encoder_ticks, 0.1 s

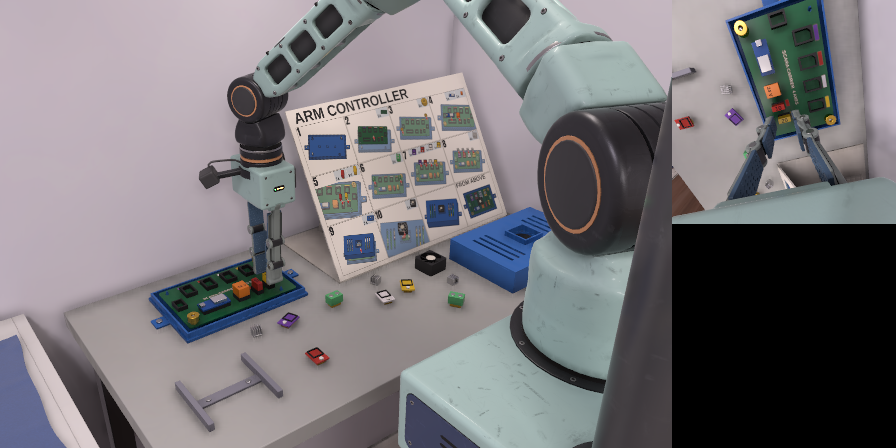R joints 22 63 33 80 -39 49 -66, 613 -10 54, 0 1 -100, 100 -1 0, 30. Torso joints 408. Base. Camera -209 449 598, 72 -52 -45, -59 -81 -1
2297,2760,2426,2963,1602,2603,1294,30,408,0,0,2048

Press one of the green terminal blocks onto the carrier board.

2312,2721,2426,2997,1620,2603,1387,37,407,0,0,2048
